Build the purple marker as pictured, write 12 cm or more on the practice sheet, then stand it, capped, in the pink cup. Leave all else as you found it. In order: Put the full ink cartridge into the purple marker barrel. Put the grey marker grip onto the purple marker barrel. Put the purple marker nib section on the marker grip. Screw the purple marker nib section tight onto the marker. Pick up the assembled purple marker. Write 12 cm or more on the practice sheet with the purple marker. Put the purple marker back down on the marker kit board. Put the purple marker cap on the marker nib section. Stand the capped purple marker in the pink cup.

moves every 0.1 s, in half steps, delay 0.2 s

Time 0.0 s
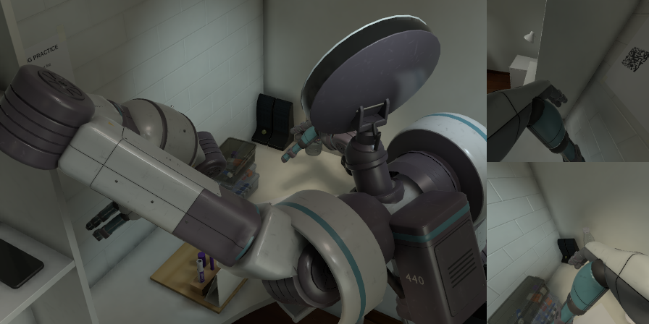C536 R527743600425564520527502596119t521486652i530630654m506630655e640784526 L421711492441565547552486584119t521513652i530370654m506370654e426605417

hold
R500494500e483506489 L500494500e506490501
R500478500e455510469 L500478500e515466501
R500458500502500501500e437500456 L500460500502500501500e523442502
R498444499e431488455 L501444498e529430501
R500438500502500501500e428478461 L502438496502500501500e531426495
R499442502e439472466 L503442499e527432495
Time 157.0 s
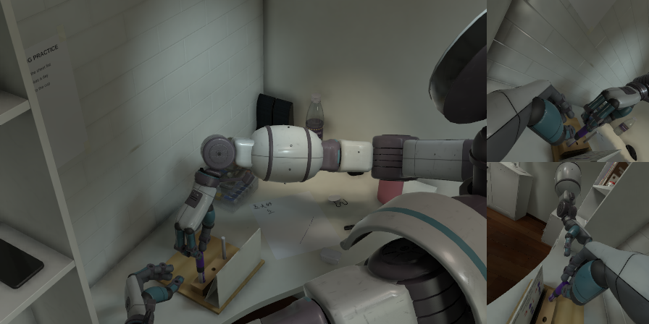C536 R463756505501600497437499423005t521546653i534572655m509571654e587712539 L449759483560531573577500436015t521460653i533425655m509424655e442674339

Rt500499500i500501500m500502500
Rt500499500i500502500m500502500
Rt500496500i500504500m500504500
Rt500492500i500508500m500507500
Rt500491501i500508501m500508501
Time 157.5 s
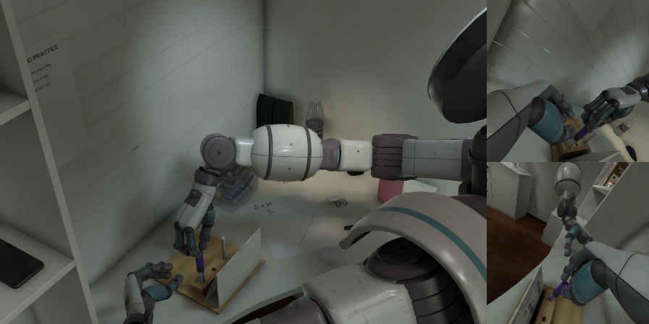C536 R463755505501600497437499423009t521544653i534573654m509573654e587712538 L449758483560531573577500436015t521460653i533425655m509424655e442674339

Rm500506501
hold
hold
Rt501499500
hold
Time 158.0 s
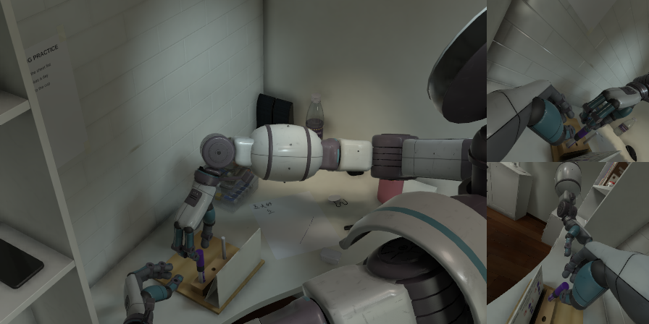C536 R463755505501600497437499423027t522534654i534582655m509582654e587712538 L449758483560531573577500436015t521460653i533425655m509424655e442674339

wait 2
R500504500
R500510500
R500518500
R501524498
R501522498
R503514499
hold
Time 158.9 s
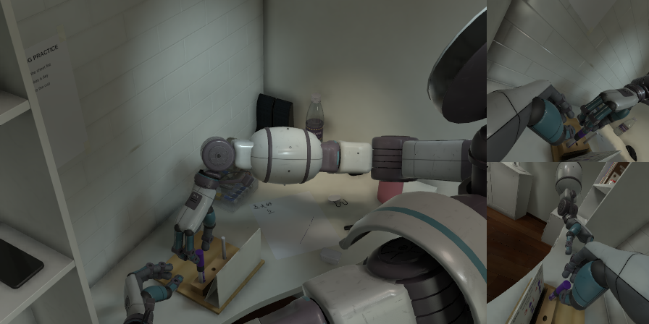C536 R463759505501600497437499423027t522534654i534582655m509582654e587713537 L449759483560531573577500436015t521460653i533425655m509424655e442674339

hold
Rt500503500i500498500m500498500
Rt500506500i500495500m500495500
Rt500506500i500495500
Rt500506500i500494500m500495500
Rt500505500i500494500m500495500
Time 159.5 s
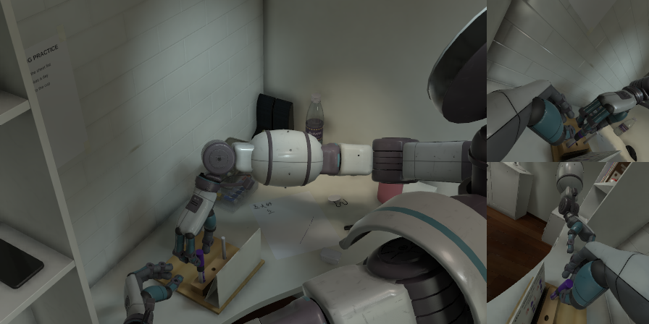C536 R463760505501600497437499423020t522538654i534579655m509579654e587714537 L449759483560531573577500436015t521460653i533425655m509424655e442674339

Rt500505500i500494500m500495500
Rt500502499i499498499m500500499
Rt500509497i499497498m500498498
Rt501515495i499495498m500495498
Rt502518494i499492497m500492497
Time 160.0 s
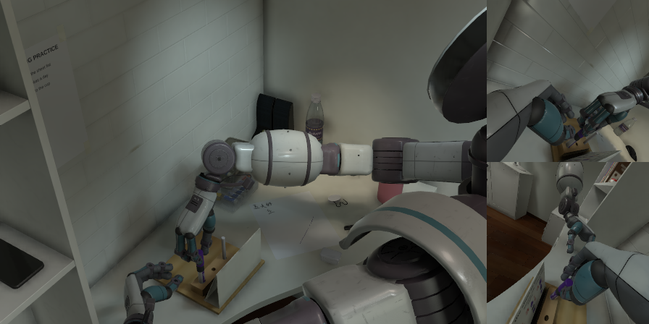C536 R463760505501600497437499423013t522541654i534574655m509575654e587714537 L449759483560531573577500436015t521460653i533425655m509424655e442674339

R500498500
R500484500i498491497m499492497
R500472500
R498478499
R500494500
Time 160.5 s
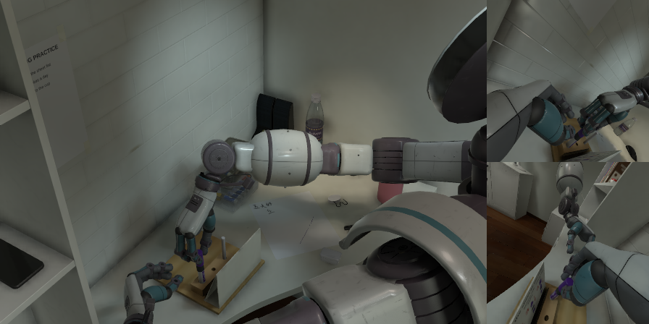C536 R463758505501600497437499423010t522544653i534574654m509574654e587712538 L449759483560531573577500436015t521460653i533425655m509424655e442674339

hold
hold
hold
hold
R504472502t502515496m500493497
R510442507
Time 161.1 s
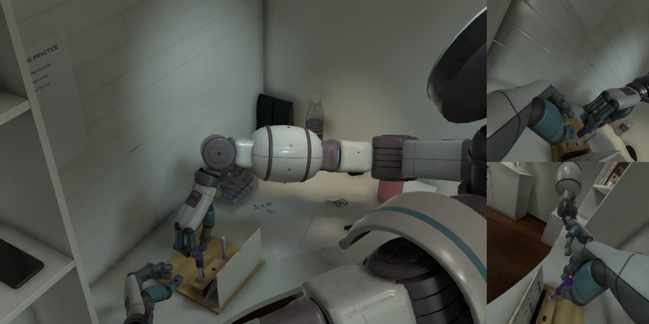C536 R463756505501600497437499423010t522544653i534574654m509574654e587712538 L449759483560531573577500436015t521460653i533425655m509424655e442674339

R524416519e518464531
R542414527t501514495i498492498e533462538
R552410534498502499500e542464538
R558412537498504499500m500494497e547466536
R564424542498512499500t501514496e565472536
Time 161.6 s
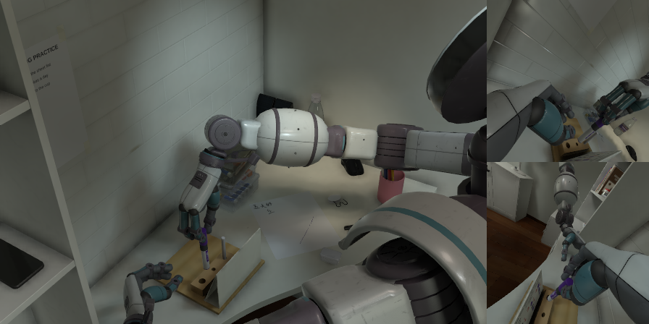C536 R469739509501600498437499423010t522543653i534574655m509574654e593704546 L449759483561531573577500436015t521460653i533425655m509424655e442674339

R574444549498522499500e585480537
R585464554498534499500
R591482560501542498500
R595492562501548498500
R593496561498548499500
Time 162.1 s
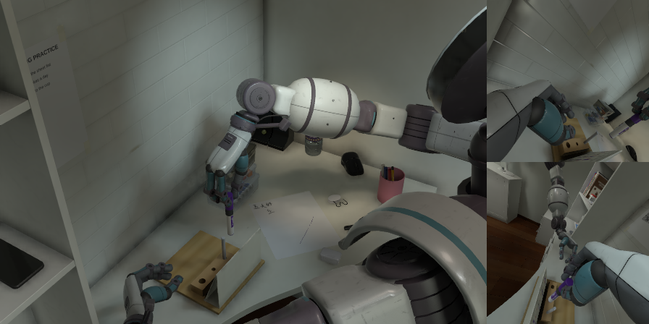C536 R486724520500600497425498434011t521543653i534574655m509574654e611700553 L449759483561531573577500436015t521460653i533425655m509424655e442674339

R591496560500548500500
R591498560500548500500
R592498558500548500500
R593496561500548500500
R593496561501548498500
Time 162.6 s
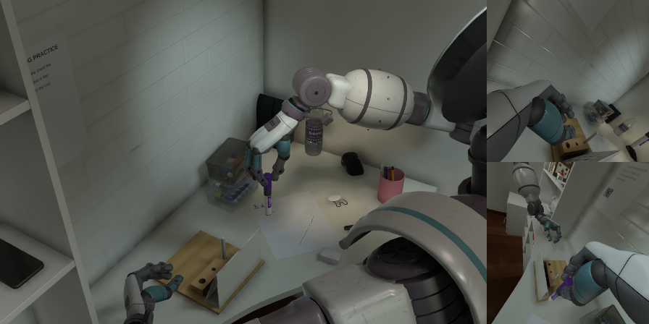C536 R510722536499600497404498472011t521543653i534574655m509574654e644698556 L449759483560531573577500436015t521460653i533425655m509424655e442674339

R591496560501548498500e608460484
R592498558501548498500e605456480
R592496558500548500500e600454477
R592500558498548499500
R591496560500548500500
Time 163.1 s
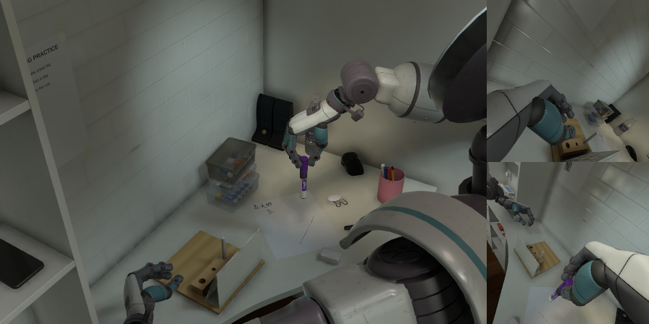C536 R534721552498600498401498516011t521543653i534574655m509574654e674689552 L449758483560531573577500436015t521460653i533425655m509424655e442674339

R591494560501548498500
R592496558501548498500
R591496560501548498500
R591496560501548498500
R591498560501548498500
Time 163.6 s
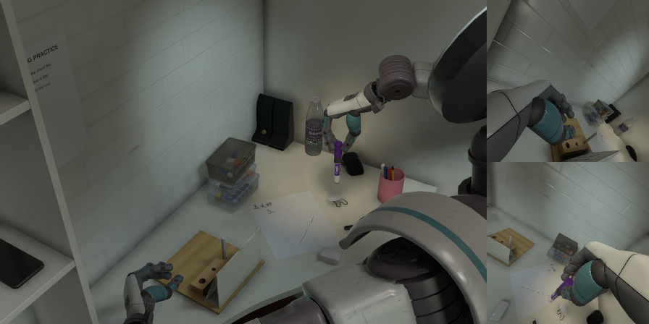C536 R559721568497600498418499557011t521543653i534574655m509574654e697676544 L449759483560531573577500436015t521460653i533425655m509424655e442674339

R591496560501548498500
R591496560501546498500
R589498559501540498500
R581502553503528499500
R569504545501518498500
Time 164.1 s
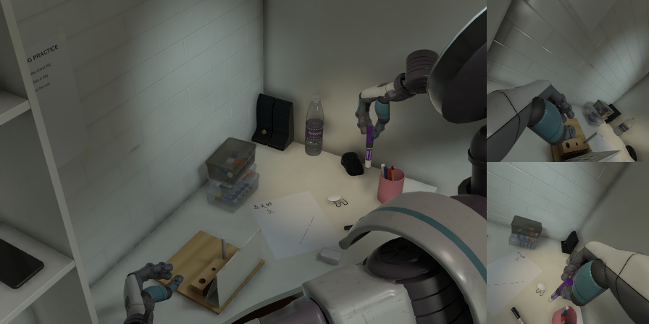C536 R585720586497600499453499588011t521543653i534574655m509574654e714658534 L449759483560531573577500436015t521460653i533425655m509424655e442674339

R561506539500510500500
R558506537500504500500
R557506539
R554506535
R533504523
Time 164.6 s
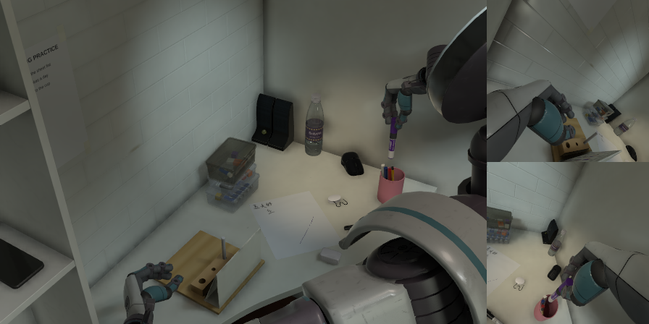C536 R603721597497600500464499593011t521543653i534574655m509574654e720644528 L449759483560531573577500436015t521460653i533425655m509424655e442674339

R512502508
hold
hold
R500498500
hold
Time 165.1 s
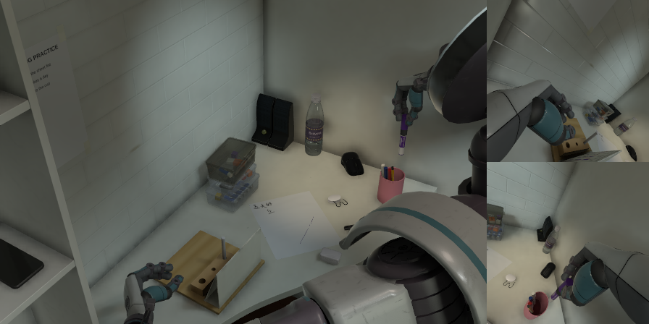C536 R609722601497600500464499593011t521543653i534574655m509574654e722641526 L449759483560531573577500436015t521460653i533425655m509424655e442674339

hold
hold
hold
R498518495502500501500
R501534489503500504500
R501546489502500505500
